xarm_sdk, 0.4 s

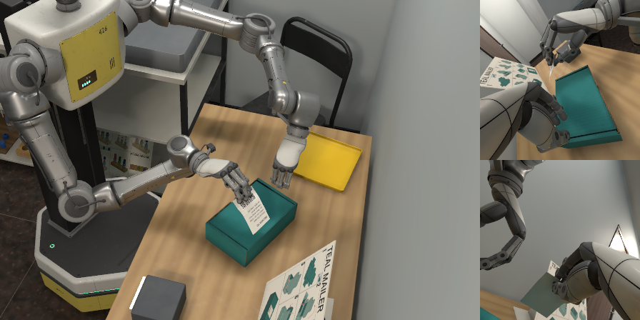R 694 -34 962, 82 -10 -57, 57 -6 82, 0, tips 18 47 133, 24 59 134, 7 60 135, -12 56 130. L 722 121 917, -2 6 -100, -22 97 6, 17, tips 16 -34 134, 25 -67 135, 6 -67 135, -11 -67 131. Base. Camera 1197 -904 2137, -36 60 -72, 83 56 5
right.set_servo_cartesian([693.9, -33.8, 961.6, 124.7, 0.2, 83.3])
right.set_gripper_position(0)
right.move_thumb(18.1, 47.1, 132.8)
right.move_index(23.9, 58.9, 134.3)
right.move_middle(6.6, 59.7, 134.7)
right.move_ring(-11.6, 56.0, 130.3)
left.set_servo_cartesian([722.3, 121.0, 917.2, 176.3, -0.3, -167.4])
left.set_gripper_position(139)
left.move_thumb(15.9, -34.1, 133.9)
left.move_index(25.1, -67.3, 134.9)
left.move_middle(6.4, -67.3, 135.1)
left.move_ring(-11.1, -67.4, 131.2)
base.move(0.0, 0.0, 0.0)

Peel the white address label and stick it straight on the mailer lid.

right.set_servo_cartesian([702.3, 19.6, 944.2, 125.0, 0.2, 82.9])
right.move_thumb(15.1, 56.9, 129.0)
right.move_index(22.9, 51.2, 131.2)
right.move_middle(6.6, 54.7, 132.7)
right.move_ring(-11.6, 55.8, 130.3)
left.set_servo_cartesian([722.3, 120.8, 917.0, 176.2, -0.3, -167.4])
left.set_gripper_position(142)
left.move_thumb(15.3, -34.0, 133.8)
left.move_middle(6.3, -67.5, 135.2)
left.move_ring(-11.1, -67.3, 131.3)
